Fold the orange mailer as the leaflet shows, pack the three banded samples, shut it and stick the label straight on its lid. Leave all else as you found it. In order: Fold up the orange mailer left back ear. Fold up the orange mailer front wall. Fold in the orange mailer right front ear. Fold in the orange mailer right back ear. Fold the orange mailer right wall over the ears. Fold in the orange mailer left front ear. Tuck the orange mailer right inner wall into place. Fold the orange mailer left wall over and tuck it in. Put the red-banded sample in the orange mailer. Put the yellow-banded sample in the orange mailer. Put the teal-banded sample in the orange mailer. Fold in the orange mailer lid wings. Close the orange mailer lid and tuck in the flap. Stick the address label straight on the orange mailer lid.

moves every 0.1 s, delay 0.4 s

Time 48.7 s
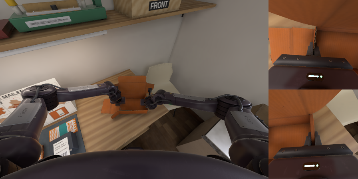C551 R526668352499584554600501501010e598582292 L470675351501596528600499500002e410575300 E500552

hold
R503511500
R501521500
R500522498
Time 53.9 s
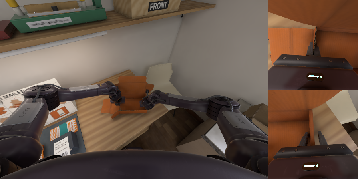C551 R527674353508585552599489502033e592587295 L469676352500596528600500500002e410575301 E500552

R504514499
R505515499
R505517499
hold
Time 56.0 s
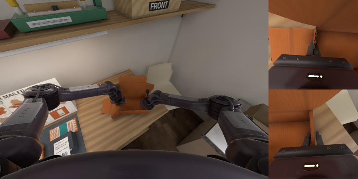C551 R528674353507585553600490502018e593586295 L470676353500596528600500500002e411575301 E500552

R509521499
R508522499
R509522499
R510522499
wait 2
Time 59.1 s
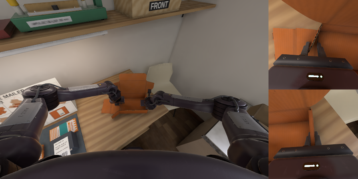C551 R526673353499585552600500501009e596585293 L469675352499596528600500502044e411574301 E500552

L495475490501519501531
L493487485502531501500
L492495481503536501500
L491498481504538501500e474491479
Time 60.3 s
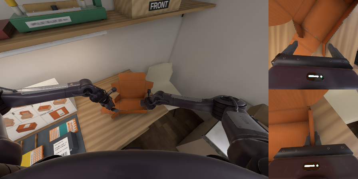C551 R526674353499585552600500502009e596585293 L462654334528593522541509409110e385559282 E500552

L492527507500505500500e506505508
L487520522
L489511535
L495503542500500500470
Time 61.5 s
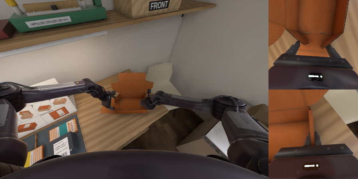C551 R526674353499585552600500502009e596585293 L462667346534593512502513401080e394563292 E500552

L524500500500500500540
L517500500500500500531
L510500500
hold
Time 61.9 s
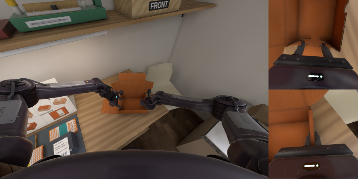C551 R526673353499585552600500502009e596584293 L475667346534593512502512401073e401564297 E500552

hold
hold
hold
hold
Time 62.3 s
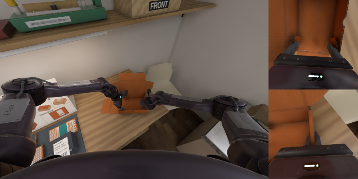C551 R526673353499585552600500502009e596585293 L480667346533593512502512401103e404565299 E500552

hold
hold
hold
hold
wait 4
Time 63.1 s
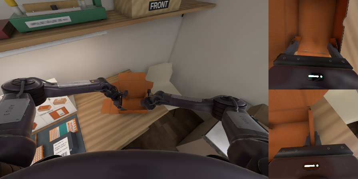C551 R526673353499585552600500502009e596585293 L480667346534593512502512401103e404565299 E500552

hold
hold
hold
hold
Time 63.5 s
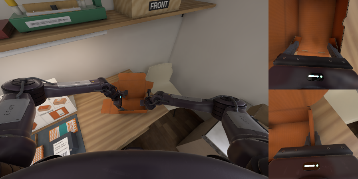C551 R526673353499585553600500502009e596585293 L480667346534593512502512401103e404565299 E500552

hold
hold
hold
hold
L501501501
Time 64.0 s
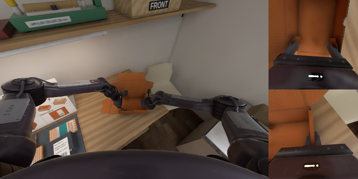C551 R526673353499585552600500502009e596585293 L480667346534593512502512401103e404565299 E500552

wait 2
L500500499
hold
L500498499
L500496498500499499490
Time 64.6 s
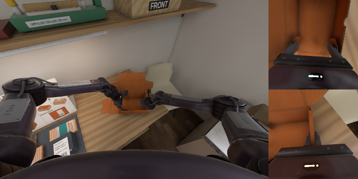C551 R526673353499585552600500502009e596585293 L480667347534593512502512401103e405565299 E500552

L495489498500499499490
L488481496500500500490
L484469491
L484463486e479480486
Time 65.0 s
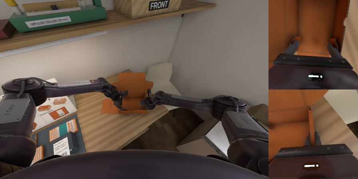C551 R526673353499585553600500502009e596584293 L480667346534593512502512401103e404565299 E500552

L490475490500500500460e487485491
L497492496500500500460
L501500499499501500460
L501500501499500500460
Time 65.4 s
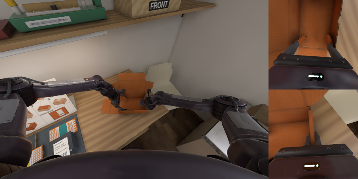C551 R526674353499585553600500502009e596584293 L475656343534593513503513401093e395559293 E500552

L501500500500500500460
L501500499500500500469
L500500500
hold
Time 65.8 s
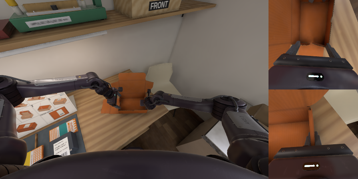C551 R526673353499585553600500502009e596585293 L473652342534593512502513401078e394557293 E500552

hold
hold
hold
hold
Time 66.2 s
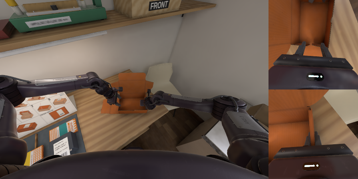C551 R526673353499585553600500502009e596585293 L473652342534593512502512401053e394557293 E500552

hold
L497505507499500506509
L494510513497499511500
L495510514497499512500
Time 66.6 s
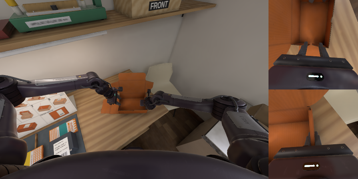C551 R526673353499585553600500502009e596585293 L473652342534593512502512401040e394557293 E500552

L496509511498499510500
L497510506
L498510501499500502500
L499509499
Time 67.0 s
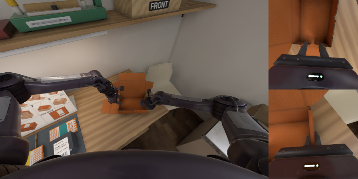C551 R526673353499585553600500502009e596585293 L472655346524596510502510401040e402557299 E500552

R502509499503500500510 L501507500500500500492
R501507500503500500504 L500509499
R501505501 L500512498501500500487
R501502502 L499514498
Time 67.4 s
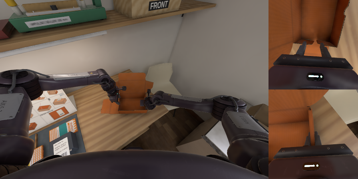C551 R526673353499585552600500502009e596585293 L470659348517598508502508400049e406558301 E500552

R501501503 L499511498
R501501503502501500500 L498510499500500501500
hold
hold
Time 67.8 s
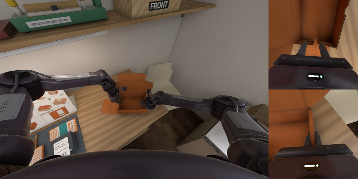C551 R525673353499585553600500502013e596585293 L471661348518598510502510400034e405559302 E500552

hold
R501507501501500498503
R502511500501500497500e493501504
R502515499500500497500
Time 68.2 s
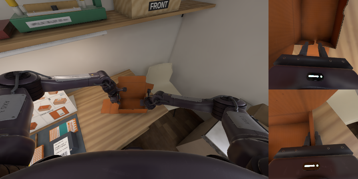C551 R525673354499584554600500501013e596585293 L471661348518598511502510401035e405559302 E500552

R502518499500500496507
R504517499501500493500
R505516500502500491480
R503514500502500496500
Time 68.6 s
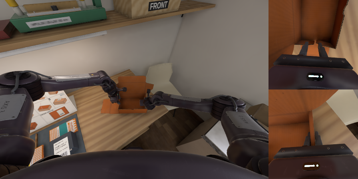C551 R525673354500584554600498502013e594584295 L471661349518598511502510401035e405559302 E500552

R499512501502500503500
R498510501503501506500
R499508502504501504500
R499508502504500502500
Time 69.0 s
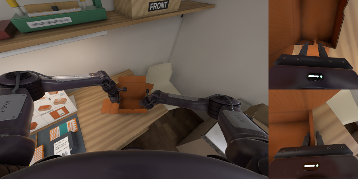C551 R527674354506585553600491502020e592586296 L471661349518598511502511401035e406559303 E500552

hold
hold
L497490491500499495465
L492474484500496490500e465490476
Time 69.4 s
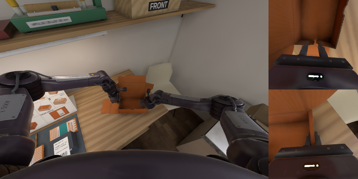C551 R525674354499586552600500502009e595585294 L471661349518598511502510401035e405559302 E500552

L477477487496485489500e464491472
L461491493489472491500
L454500498484465492500
L452504499483464493500
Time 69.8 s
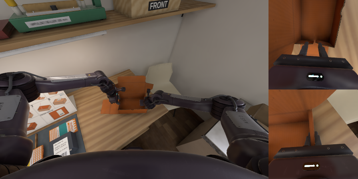C551 R525674353499586552600500503009e595585293 L469655344524596511505510401035e398557296 E500552

L452505498483464493500
L453504498483464493500
L455506499483464493500
L458511501483465492500e495503492
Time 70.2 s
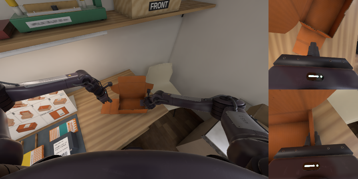C551 R525674353499586552600500503009e595585293 L450654343532594506552487415000e387558285 E500552

R501508501504501503500 L469519502485470491500e500509499
R502508501504501506500 L482527505487475491500
R502508501504501508500 L495538506488480489500
R502507501504502508500 L505542507491484488500
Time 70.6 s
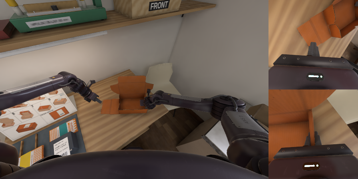C551 R525674353499586552600500503009e596585293 L430657343542591501584462462000e382560277 E500552

L517528504495490493500
R500507501504501502500 L525508502499497497500
L525493500501500494500
L522485500501500489500
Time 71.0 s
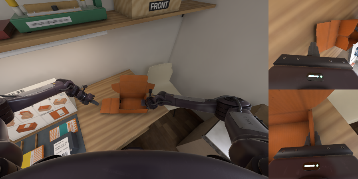C551 R526674353491585551600509502009e600583291 L426673345556583501583444498000e387571281 E500552

R500508501504501498500 L522479500501500490500
R499508501504500495500 L525475499500501495515
R499508501504500495500 L526475499500501503500e495488500
R499508501504500496500e491503506 L524477500500501509535
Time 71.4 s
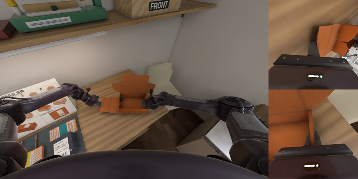C551 R526674353490585551599510502009e600583291 L435672346565576502576435502000e388574281 E500552

R500508501504500498500 L522478499500501514500
L523481499499501517540
L523484500499501518540
L522485500500501518540
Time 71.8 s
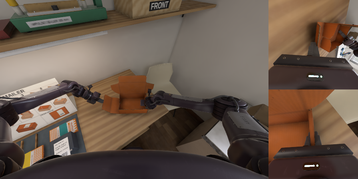C551 R526674353499586552600500502009e596584293 L444661346562578502578438502000e385569279 E500552

L523486500500500518535
L525486501501501516500
L528487508508504514500
L531490515514507511500e521492520
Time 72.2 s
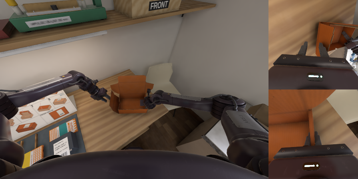C551 R525674353499586552600500502009e595584294 L452653346540592501592460502055e388564285 E500552

L529499514517508509500
L525509510517507507503
L520519507516506505500
L515523505515504504503
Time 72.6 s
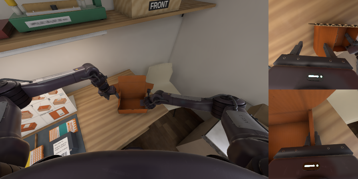C551 R525674353498586552600500502009e595584294 L464648349520597510598480494075e397561295 E500552

L508523502514500504500
L503521500513497504483
L502520499512494503500
L502519499511492502471e509513502
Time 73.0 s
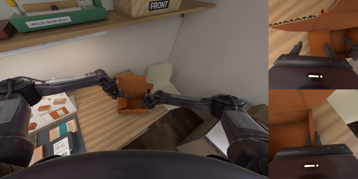C551 R525674353499586552600500502009e595584294 L473655353513594533598493482080e402565298 E500552

L499517498508491501500e509511502
L496515499505491500460
L492513499502493500469
L490509499501495500470
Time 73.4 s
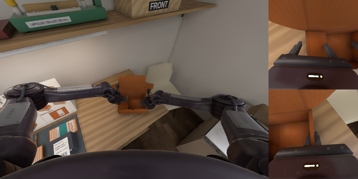C551 R525674353499586552600500502009e595584294 L475664353505586551600500490080e404571298 E500552

L492506499
L495505498499500500490
L493503499499500500481
L491502500
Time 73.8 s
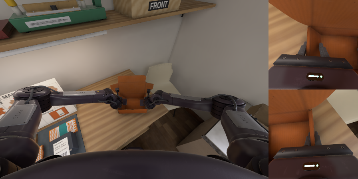C551 R525674353499586552600500502009e595584294 L472669353499583555600500502028e405574297 E500552

L491501500
L492500500
L493499500
L494499500
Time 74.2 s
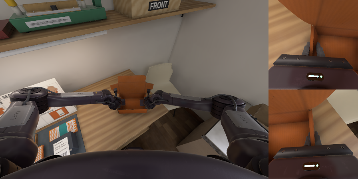C551 R525674353499586552600500502009e595584294 L470669353501583555600497502020e402574296 E500552

hold
L497499500
hold
hold
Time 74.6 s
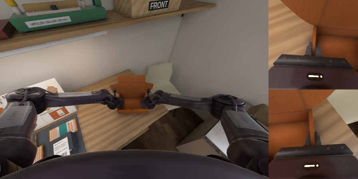C551 R525674353498586552600500503009e595584294 L469668352500584555600499503010e402574295 E500552

L498511500500500501500
L499521500500499501500e510507504
L499525499499499501500
L499523498
L499519497
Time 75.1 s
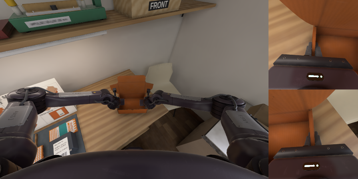C551 R525674353498586552600500503009e595584294 L469669353499583556600499503010e402574295 E500552

L498521497499500500524
L498519497499500501500
L498518498500500502500
L497518498501500503500
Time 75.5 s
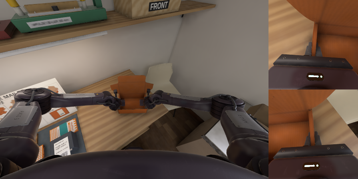C551 R525674354499586552600500502009e594584295 L469673354498583555600500504010e405576297 E500552

L496518498501500504500
L494516498502500508500
L493514499503500510500
L495514499503500507500
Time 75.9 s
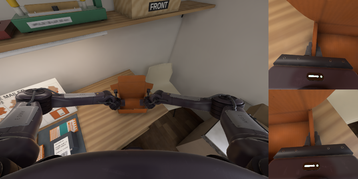C551 R525674354498586552600500503009e594584295 L469674354497585553600501504017e405577298 E500552

hold
hold
R501502503504500499521 L502505501504500495496e494495499
R500496505 L505496502505500489500e485489495
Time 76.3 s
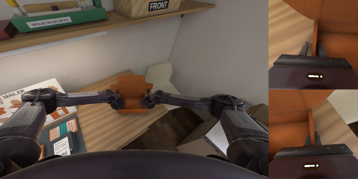C551 R525674354498586552600500503009e594584295 L467674353489585551599511504034e408579298 E500552

R499493505504499500500 L504492503505500492500
R500491502 L502492501504501497500
R501491497 L502490497
R501489498 L500488498
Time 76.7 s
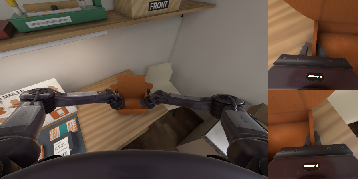C551 R525673354499585552600500503009e594584294 L468673352496585552600503504033e405576296 E500552

R501481499 L500481499
R500471500 L500471500e496490501
R500462500e502491504 L500462500e496485501
R501459499499500500505e501489505 L499459498499499500505e495486501
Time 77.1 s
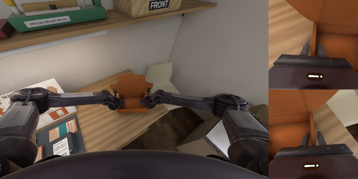C551 R525669354498584554600500504030e596582293 L469669352498584555600500503030e402574295 E500552

R505470497494499500500e500490504 L494470493494498500500e496489501
R510485495491498499500 L488485490491498500500
R507494496493499499500 L491494493493498500500
hold
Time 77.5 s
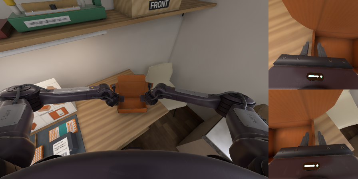C552 R525653354498584554600500504030e599578293 L468653352498584555600500504030e400568294 E500552

R500500499
hold
hold
hold
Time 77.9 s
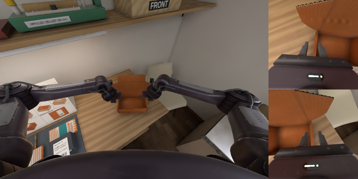C552 R527650353497589546600500506035e599576294 L465649349497588547600500506035e398566294 E500552

hold
hold
R501499498 L500500498
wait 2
R500500499
hold
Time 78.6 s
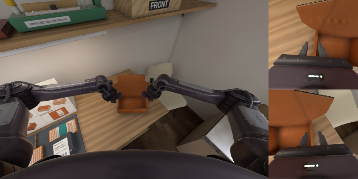C552 R528650352498589546600500505035e599576294 L465650349497588547600500506035e398566294 E500552

hold
L500499499 B497503502
B492509507
B487515512
B481521516
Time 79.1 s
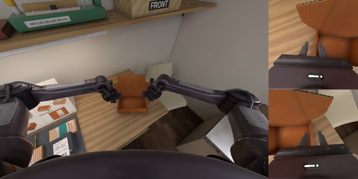C552 R528650352498589546600500505035e599576294 L465650349497588547600500506035e398566294 E500552

B476526520
B472531524
B467536528
B463540531
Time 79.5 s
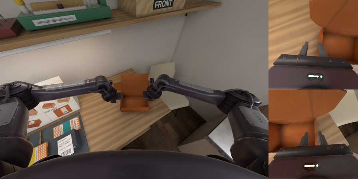C552 R527650352497589546600500506035e598576293 L464650348497589546600500506035e397566293 E500552

B460543534
B457546536
B455548538
B454549539
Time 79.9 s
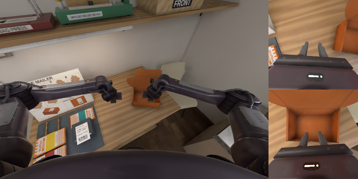C552 R527650352497589546600500505035e599576293 L465650348497589546600500506035e398566293 E500552

B453550540
B453550540
B454549539
B455548538
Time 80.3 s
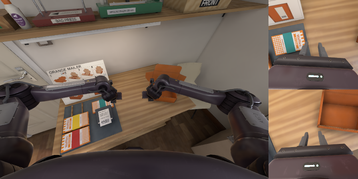C552 R528650352498589546600500505035e599576293 L465650349497588547600500506035e398566293 E500552

B457546536
B460543534
B463540531
B466536528
